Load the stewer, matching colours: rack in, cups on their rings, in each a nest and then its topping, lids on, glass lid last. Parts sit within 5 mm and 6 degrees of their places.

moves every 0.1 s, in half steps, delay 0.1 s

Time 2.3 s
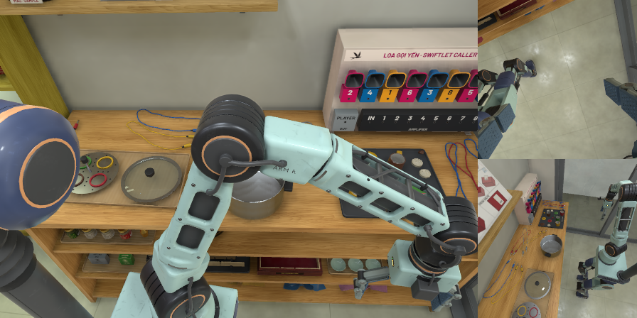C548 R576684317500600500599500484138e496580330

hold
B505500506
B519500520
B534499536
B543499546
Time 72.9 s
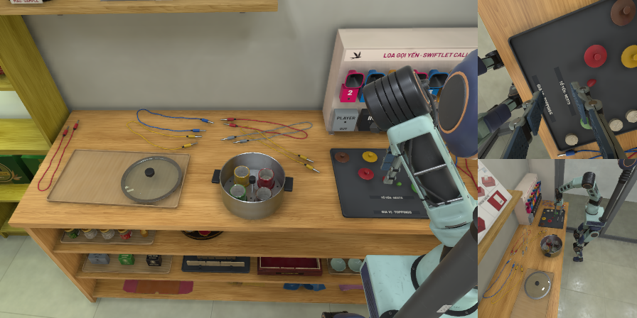C548 R616718429500600500511500599047e569599374

R607530482e558510558
R607530482e564512559
R608530480500498500500e568518556
R606530481e569522555
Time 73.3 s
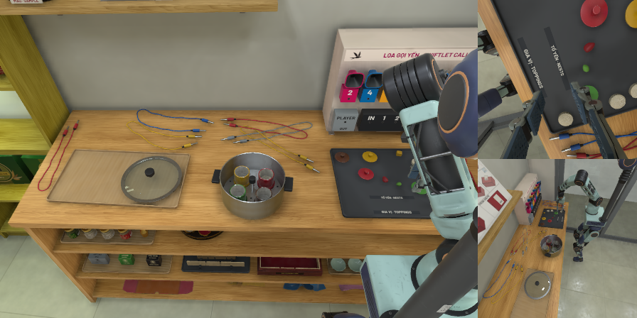C548 R640725426500600500510500599047e582601387

R600528483499498497500
R586524485
R562518488
R537510494
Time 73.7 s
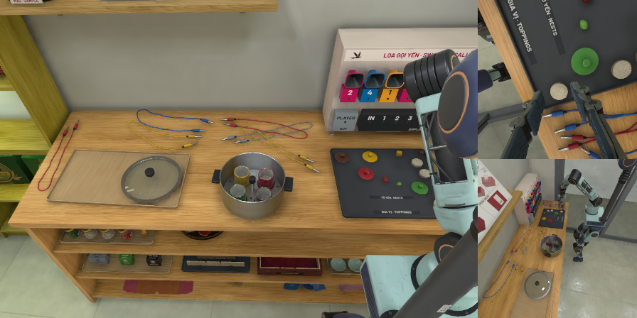C548 R661731422500600500509500600047e597605398

R514504498
hold
hold
R499514502500500500505
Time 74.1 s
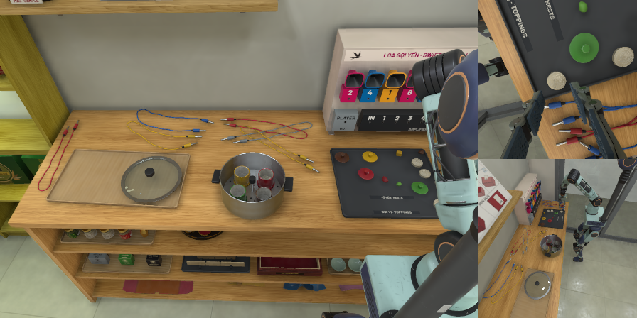C548 R666733421500600500509500600047e601606399

R498532499e525500504
R498548499e543498504
R496554498e548500506
R496548500e539504506
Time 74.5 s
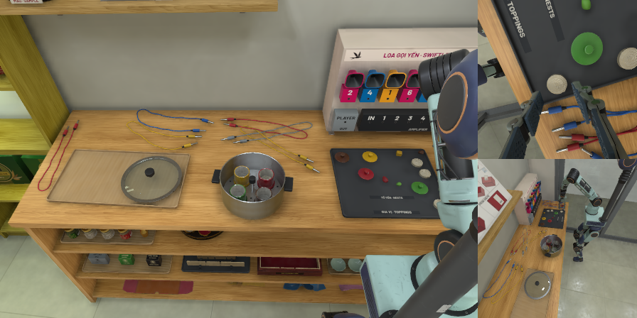C548 R665739421500600500509500600052e606607400

R497534501e529504505
R500524500e522504504
R502518501e519502503
R500512500
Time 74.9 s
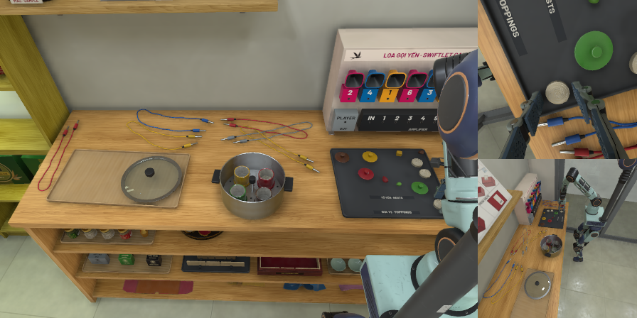C548 R665747421500600500509500600052e613608402

hold
hold
R500500500501500498487
R500498500e508492493
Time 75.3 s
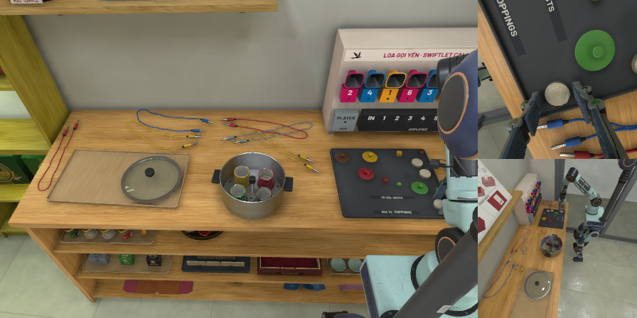C548 R665748421500600500509500600051e615608402

hold
R500496500
R491482500
R478464500e484470474
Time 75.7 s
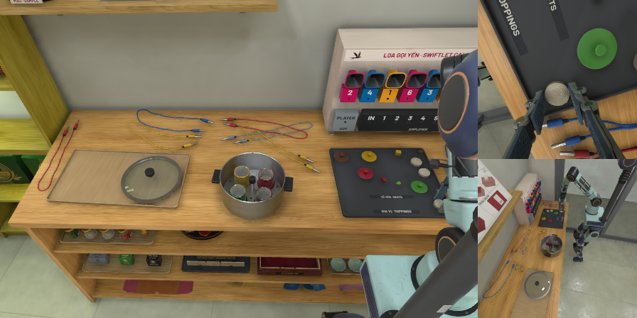C548 R665747422501600500509500600039e615607401

R448456501e462462463
R419458502499500502500e438462458
R399464505e428466457
R392468506e427470454
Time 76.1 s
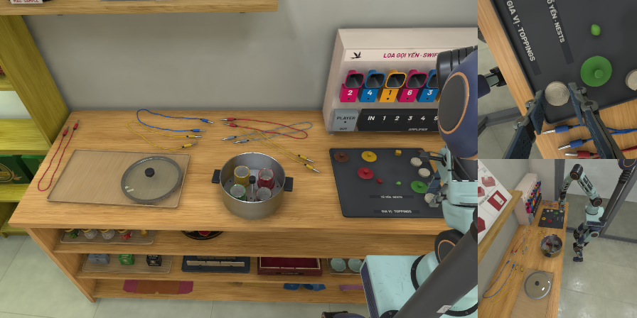C548 R652738422500600500509500600039e607600394

R390474505e430476452
R388476505e433480451
R390476505e437482451
R388476505e441486448
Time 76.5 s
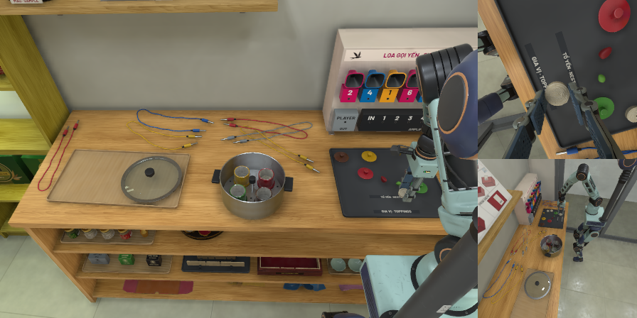C548 R628732423501600500509500600039e592594383

R390478505e447490449
R391478504501500503500e451492451
R390478505e453494452
R387478506e456498454
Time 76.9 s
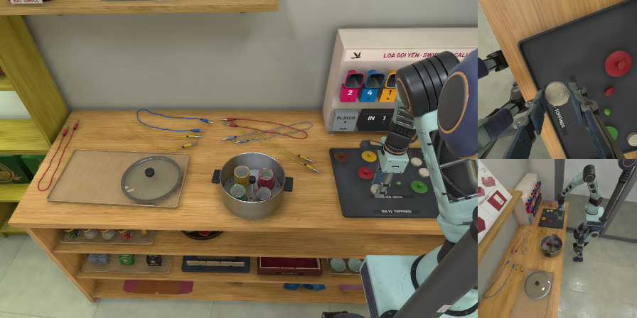C548 R604727423500600500509500600039e580591372

R390480505e461502458
R390480505e462506461
R391482504e461510467
R390486505e461514471
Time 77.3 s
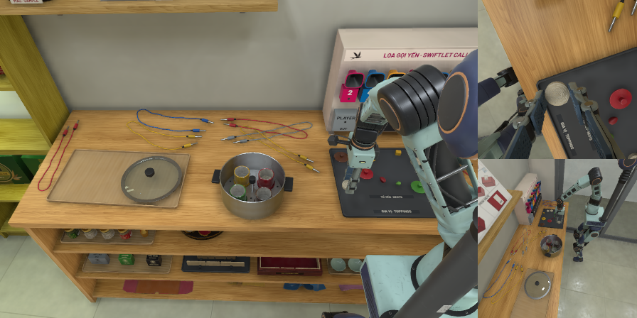C548 R580723424501600500509500600039e570592362

R387490506e461518476
R388492505e462522479
R388492505e462524483
R388494505e460528487
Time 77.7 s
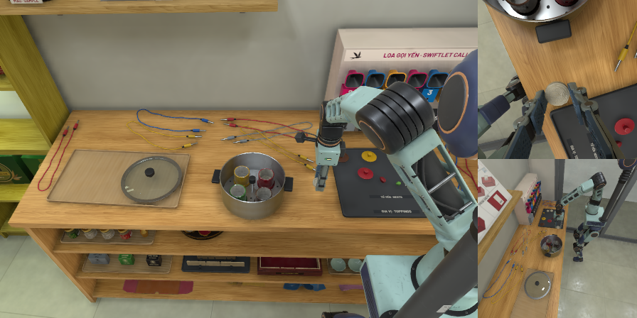C548 R556720425501600500509500600039e561596356

R386498505e460532491
R386500505e461536494
R387500506e460540496
R388500505e461542498
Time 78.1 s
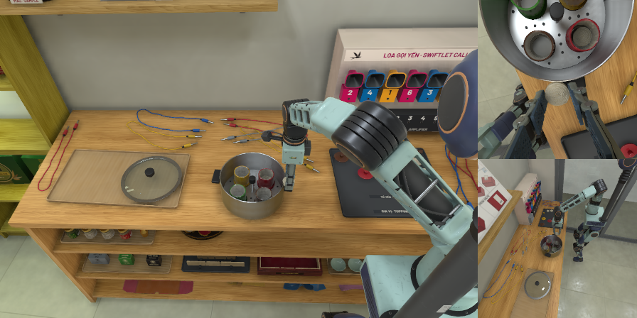C548 R531720426501600500509500600039e552603353

R388500505e462544504
R388500505e465548507
R394500505e470550512
R402500505e472550515
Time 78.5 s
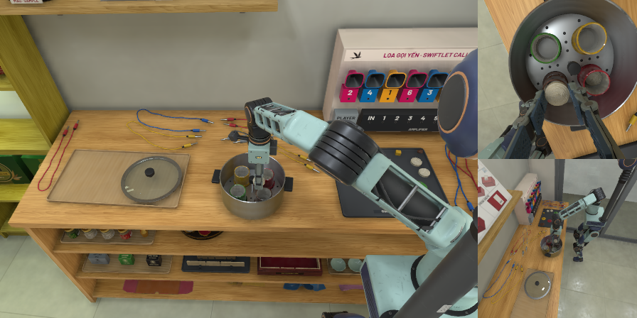C548 R507720426501600500509500600039e543613354

R422500504e479540514
R449502504e487526512
R476500504e495512506
R493500501
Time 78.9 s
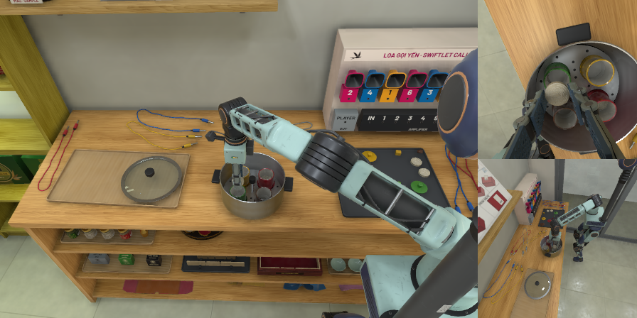C548 R493720427501600500509500600039e538623357

hold
hold
R502520501
R501540503
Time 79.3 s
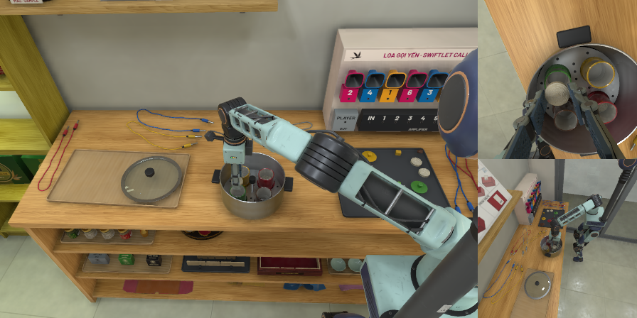C548 R492720427500600500509500600039e538623357

R501546503
R500538500
R500528500
R500520500
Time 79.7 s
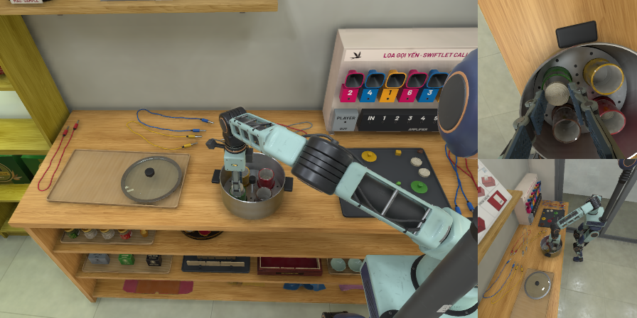C548 R492729427500600500509500600039e537626358

R500512500
hold
hold
hold
R500498500500500500507
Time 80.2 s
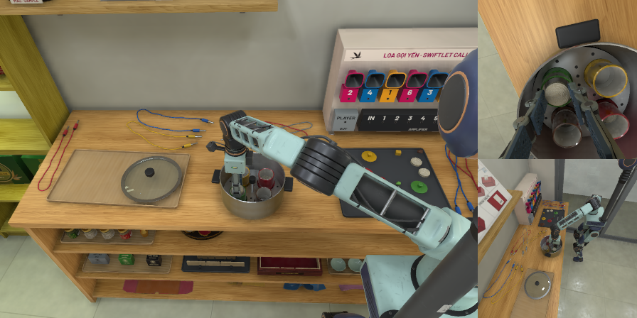C548 R492731427500600500509500600039e536628359

hold
R500500500
hold
R500490500
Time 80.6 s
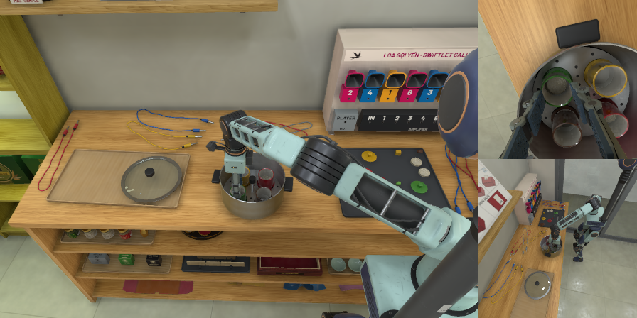C548 R492731427500600500509500600046e536628359

R502470501
R516448504500502500500e512472490
R538430508500506500500e520456487
R563430513500512500500e528446489
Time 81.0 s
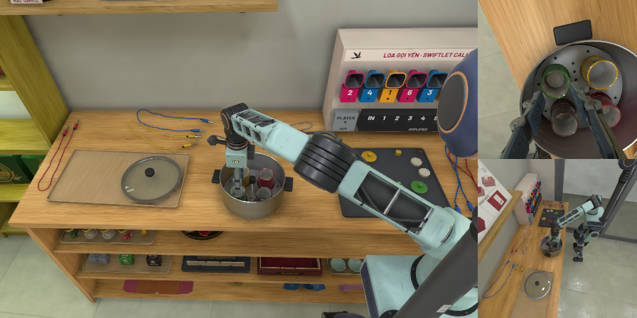C548 R495723428500600500510500599046e538624358

R586444521500514500500e532446494
R599464525498514499500e533452501
R606476526498516499500e533458505
R607486527500516500500e531464509
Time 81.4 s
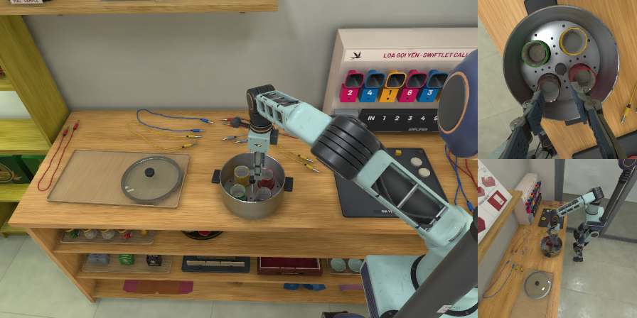C548 R513712433500600500520500598046e544613356

R607490527500516500500e530470513
R607494527499516497500e530476517
R607498527499516497500e528480521
R607502527501514498500e527484522
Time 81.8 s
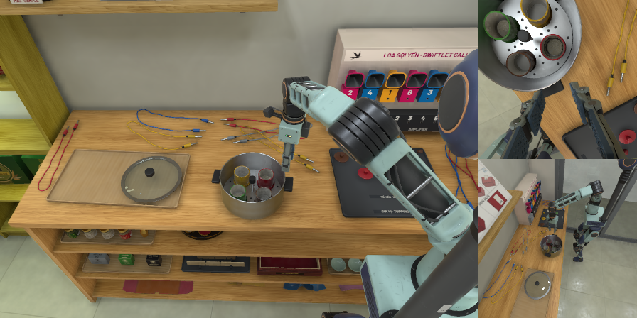C548 R536711439500600500532500595046e551605359

R607504527500514500500e527488527
R608506525498516499500e527492531
R607510527501516498500e525496535
R607514527501516498500e524500537
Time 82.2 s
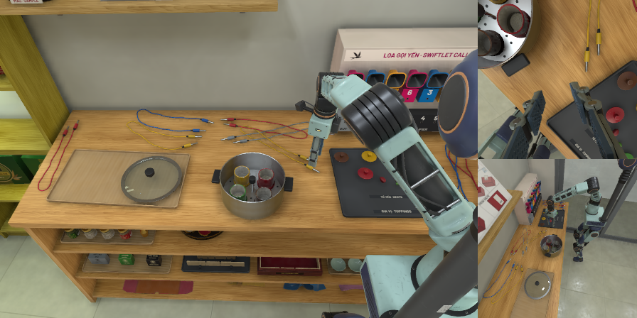C548 R560712444499600500543500590046e558602365

R606516526501516498500e526504542
R607518527501514498500e529506546
R606520526500514500500e529510550
R606522526500516500500e530514553
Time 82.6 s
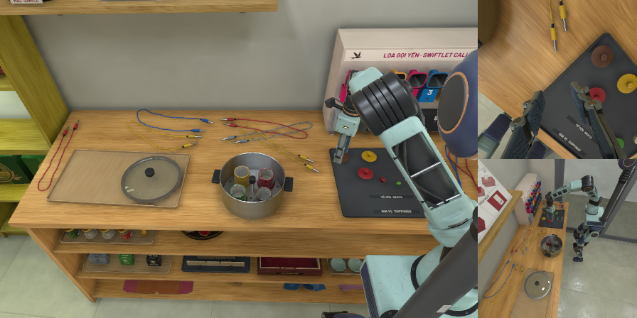C548 R583715451500600500552500585046e564603374

R604524525501516498500e532518552
R606522526501516498500e537520552
R606522526501514498500e540522554
R607522527501514498500e544524555
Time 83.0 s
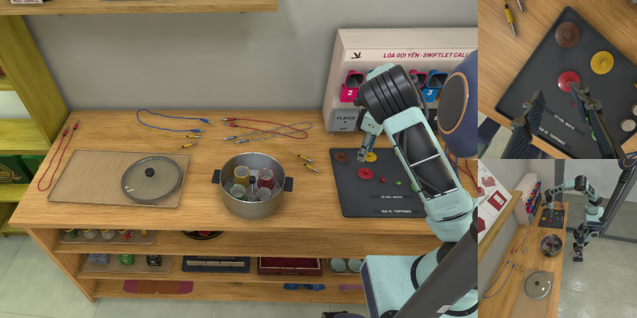C548 R606720456500600500562500578046e571606386

R604522525501516498500e547528555
R606522526500516500500e549532554
R604522525500514500500
R607522527501516498500
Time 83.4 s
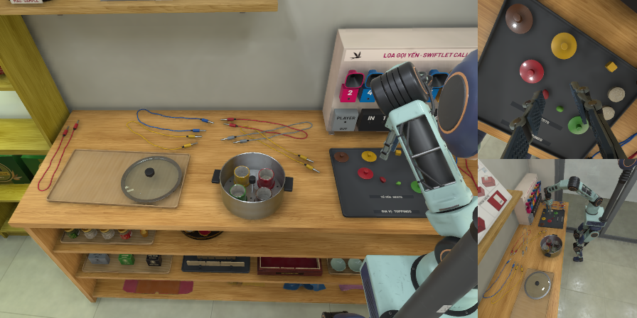C548 R628725462500600499571501571046e581613398

R606522526501516498500
R601522526503514499500e560540541
R598520524503514499500e559542538
R581516521501512498500
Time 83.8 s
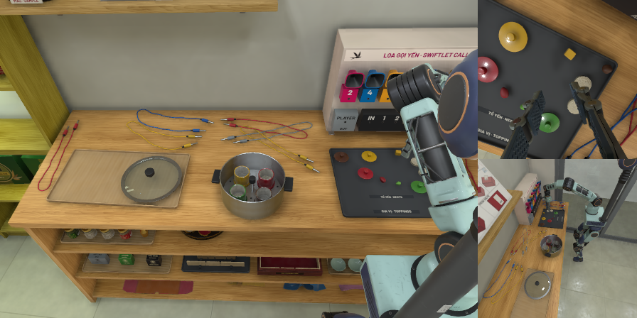C548 R651730468500600500578500562046e595621408

R560512514501508498500
R534508508
R512502504503502499500
R502500501
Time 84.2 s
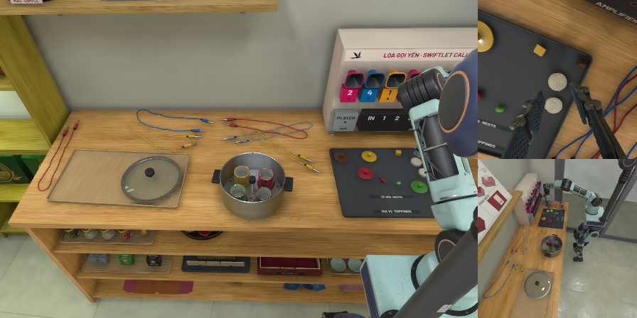C548 R662732471500600500582500558046e605627413

hold
hold
R500516500500496500506
R499532502500492500500
